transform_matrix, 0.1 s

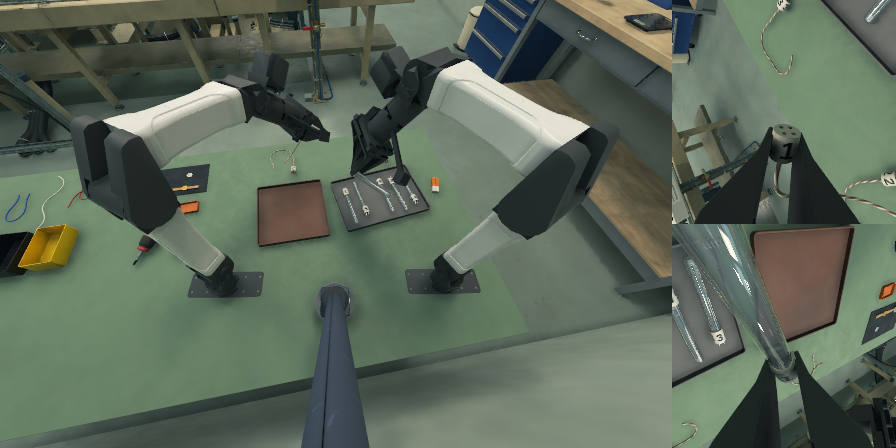R 276 -58 208, 4 57 -82, -34 78 53, 17. L 424 28 201, 52 -50 -69, -44 53 -72, 18. Camera -95 -1 627, 48 -1 -88, -2 -100 0
right matrix: -0.940 -0.339 0.042 0.276 -0.255 0.779 0.573 -0.058 -0.227 0.528 -0.819 0.208; gripper: 0.017
left matrix: -0.728 -0.442 0.524 0.424 -0.683 0.530 -0.503 0.028 -0.056 -0.724 -0.688 0.201; gripper: 0.018

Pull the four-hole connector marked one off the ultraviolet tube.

right matrix: -0.945 -0.327 0.017 0.270 -0.260 0.781 0.568 -0.060 -0.199 0.532 -0.823 0.207; gripper: 0.007
left matrix: -0.715 -0.439 0.544 0.428 -0.695 0.530 -0.486 0.030 -0.075 -0.725 -0.684 0.201; gripper: 0.008
